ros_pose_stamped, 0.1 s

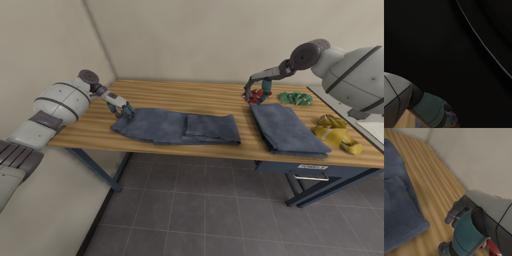R 822 -254 978, 1 0 -100, 81 58 1, 45, tips 21 25 153, 29 91 155, 6 91 154. L 790 460 823, 0 -5 -100, -1 100 -5, 33, tips 21 -30 154, 30 -83 154, 6 -82 154. Base. Head 5 45. Camera 235 7 1327, 70 6 -71, 9 -100 0
right_pose: {position: {x: 0.8219, y: -0.2535, z: 0.9776}, orientation: {x: 0.458, y: 0.889, z: 0.003, w: 0.002}}
right_gripper: {position: 0.0451}
right_thumb: {thumb_x: 0.0213, thumb_y: 0.0253, thumb_z: 0.1532}
right_index: {index_x: 0.0294, index_y: 0.0906, index_z: 0.1546}
right_middle: {middle_x: 0.0061, middle_y: 0.0911, middle_z: 0.1545}
left_pose: {position: {x: 0.7896, y: 0.4600, z: 0.8225}, orientation: {x: 0.004, y: -1.000, z: 0.025, w: 0.002}}
left_gripper: {position: 0.0326}
left_thumb: {thumb_x: 0.0210, thumb_y: -0.0297, thumb_z: 0.1539}
left_index: {index_x: 0.0300, index_y: -0.0834, index_z: 0.1541}
left_middle: {middle_x: 0.0057, middle_y: -0.0820, middle_z: 0.1539}
base: {forward: 0.0000, left: 0.0000, turn_left: 0.000}
head: {pan: 0.087, tilt: 0.785}

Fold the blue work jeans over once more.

right_pose: {position: {x: 0.8227, y: -0.2533, z: 0.9770}, orientation: {x: 0.458, y: 0.889, z: 0.003, w: 0.002}}
right_gripper: {position: 0.0453}
right_thumb: {thumb_x: 0.0214, thumb_y: 0.0254, thumb_z: 0.1533}
right_index: {index_x: 0.0295, index_y: 0.0907, index_z: 0.1546}
right_middle: {middle_x: 0.0061, middle_y: 0.0912, middle_z: 0.1544}
left_pose: {position: {x: 0.7892, y: 0.4584, z: 0.8173}, orientation: {x: 0.004, y: -1.000, z: 0.026, w: 0.004}}
left_gripper: {position: 0.0156}
left_thumb: {thumb_x: 0.0210, thumb_y: -0.0377, thumb_z: 0.1529}
left_index: {index_x: 0.0300, index_y: -0.0846, index_z: 0.1543}
left_middle: {middle_x: 0.0057, middle_y: -0.0831, middle_z: 0.1549}
base: {forward: 0.0000, left: -0.0001, turn_left: 0.000}
